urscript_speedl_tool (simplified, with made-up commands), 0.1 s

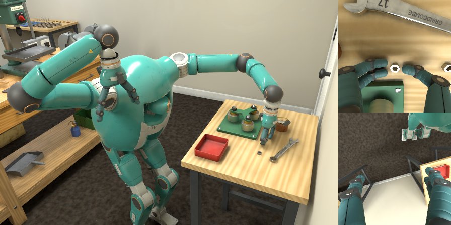R -191 430 789, 0 100 0, 68 0 73, 126, tips 0 -75 146, 12 74 147, -12 74 147. L 393 742 992, 0 100 1, -56 1 -83, 27, tips 0 23 129, 12 -21 130, -12 -21 131. Base. Camera 1591, -3 50 87, 100 5 0

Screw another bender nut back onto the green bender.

right: speedl(in_tool([0.000, 0.000, 0.000, 0.00, 0.00, 0.00]), a=5)
right: rq_move(0)
right: set_thumb([0.000, 0.000, 0.000])
right: set_index([0.000, 0.000, 0.000])
right: set_middle([0.000, 0.000, 0.000])
left: speedl(in_tool([0.000, 0.000, 0.000, 0.00, 0.00, 0.00]), a=5)
left: rq_move(213)
left: set_thumb([0.000, -0.054, -0.003])
left: set_index([0.000, 0.052, -0.001])
left: set_middle([0.000, 0.046, -0.006])
set_base([0.000, 0.000, 0.00])
